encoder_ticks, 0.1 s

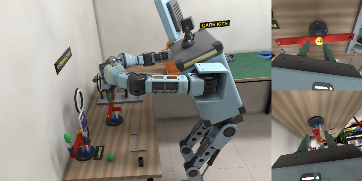R joints 86 37 -54 79 -82 83 -58, 577 -164 964, -2 63 -78, -100 -3 0, 50. L joints 116 2 -92 60 -86 90 -140, 575 -11 986, 0 0 -100, -31 -95 0, 46. Torso joints 440. Base. Camera 342 1261 1703, 5 -88 -47, -100 -1 -9
3030,2466,1435,2944,1118,2990,1391,50,3368,2071,1000,2729,1068,3070,455,46,440,0,0,2048

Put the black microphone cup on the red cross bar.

3061,2471,1414,2937,1119,3070,1317,50,3378,2149,985,2843,1080,3062,635,52,441,0,0,2048
